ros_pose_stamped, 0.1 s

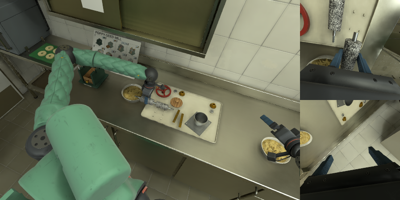R 603 -492 414, 80 34 -50, -6 87 49, 110. L 649 136 110, -15 -2 -99, -98 -15 15, 43. Base. Camera 35 -197 999, 55 28 -79, 51 -86 5
right_pose: {position: {x: 0.6031, y: -0.4916, z: 0.4137}, orientation: {x: 0.086, y: 0.861, z: 0.240, w: 0.439}}
right_gripper: {position: 0.1100}
left_pose: {position: {x: 0.6486, y: 0.1362, z: 0.1099}, orientation: {x: 0.755, y: -0.651, z: -0.049, w: 0.058}}
left_gripper: {position: 0.0433}
base: {forward: 0.0000, left: 0.0000, turn_left: 0.000}

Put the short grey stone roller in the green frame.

right_pose: {position: {x: 0.6036, y: -0.4922, z: 0.4145}, orientation: {x: 0.086, y: 0.862, z: 0.240, w: 0.439}}
left_pose: {position: {x: 0.6537, y: 0.1950, z: 0.1371}, orientation: {x: 0.757, y: -0.652, z: -0.031, w: 0.036}}
left_gripper: {position: 0.0333}
